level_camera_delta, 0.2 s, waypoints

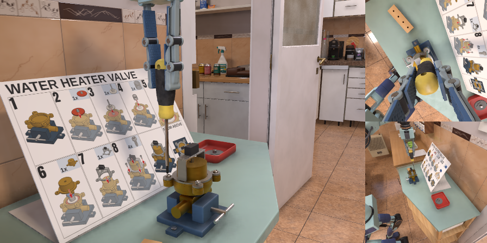R -34 47 532, 0 100 0, -70 0 72, 31. Base. Camera 1157, -1 23 97, 100 3 0

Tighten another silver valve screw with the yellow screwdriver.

R501500500500441500491 B500500500
